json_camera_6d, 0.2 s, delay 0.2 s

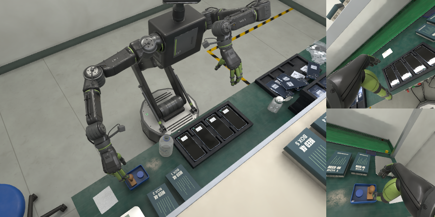R -169 272 1001, 35 56 75, 23 72 -65, 52, tips 15 13 124, 24 80 125, 6 81 125, -10 40 66, -22 39 60. L 297 -159 1085, -2 57 82, -58 -67 45, 96, tips 15 12 123, 21 -106 124, 4 -106 125, -13 -107 122, -28 -104 102. Camera 1129, 2 -57 -82
{"right": {"position": [-0.169, 0.272, 1.001], "rotation": [0.910, -0.396, -0.122, 0.229, 0.725, -0.650], "gripper": 0.052, "thumb": [0.015, 0.013, 0.124], "index": [0.024, 0.080, 0.125], "middle": [0.006, 0.081, 0.125], "ring": [-0.010, 0.040, 0.066], "little": [-0.022, 0.039, 0.060]}, "left": {"position": [0.297, -0.159, 1.085], "rotation": [-0.813, 0.472, -0.340, -0.581, -0.675, 0.455], "gripper": 0.096, "thumb": [0.015, 0.012, 0.123], "index": [0.021, -0.106, 0.124], "middle": [0.004, -0.106, 0.125], "ring": [-0.013, -0.107, 0.122], "little": [-0.028, -0.104, 0.102]}}

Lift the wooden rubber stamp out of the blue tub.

{"right": {"position": [-0.170, 0.277, 1.001], "rotation": [0.911, -0.393, -0.124, 0.222, 0.722, -0.655], "gripper": 0.052, "thumb": [0.015, 0.013, 0.124], "index": [0.024, 0.081, 0.125], "middle": [0.006, 0.081, 0.125], "ring": [-0.010, 0.040, 0.066], "little": [-0.022, 0.039, 0.060]}, "left": {"position": [0.297, -0.159, 1.085], "rotation": [-0.814, 0.471, -0.341, -0.581, -0.674, 0.455], "gripper": 0.096, "thumb": [0.015, 0.012, 0.123], "index": [0.021, -0.106, 0.124], "middle": [0.004, -0.106, 0.125], "ring": [-0.013, -0.107, 0.122], "little": [-0.028, -0.104, 0.102]}}
